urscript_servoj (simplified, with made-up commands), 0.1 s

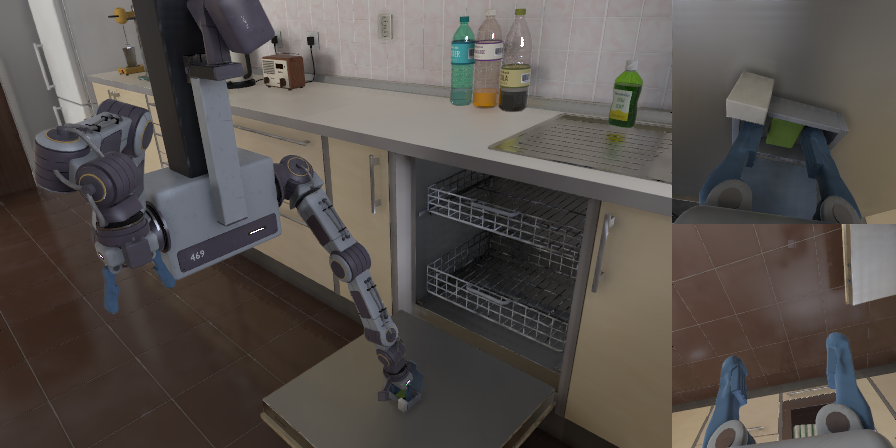R joints 161 -10 -46 88 -77 -69 33, 349 -301 928, 0 0 -100, 0 100 0, 72. L joints 49 4 -5 34 8 -15 88, 315 321 263, 0 24 -97, -100 -1 0, 33. Torso joints 209. Base. Camera 1025 -491 1316, -68 59 -43, 68 73 -7
right: servoj([2.8113, -0.1733, -0.8081, 1.5424, -1.3452, -1.2070, 0.5713])
right: rq_move(0)
left: servoj([0.8544, 0.0677, -0.0786, 0.5917, 0.1402, -0.2562, 1.5434])
left: rq_move(138)
set_torso([0.209])
set_base([0.000, 0.000, 0.0000])

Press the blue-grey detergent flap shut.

right: servoj([2.8108, -0.1721, -0.8063, 1.5404, -1.3447, -1.2074, 0.5729])
left: servoj([0.9325, 0.0694, -0.0742, 0.7179, 0.1415, -0.2061, 1.5379])
set_base([0.000, 0.000, 0.0001])
